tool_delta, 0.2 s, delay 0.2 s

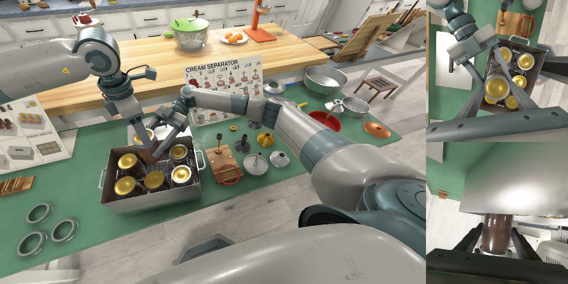R -229 464 329, -54 25 -80, 83 0 -56, 78. L -226 404 334, 0 100 0, 59 0 -81, 73. Base. Camera 652, 0 79 61, 100 0 0

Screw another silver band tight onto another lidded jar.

R499501500499500500522 L500501499500500502490 B500500500
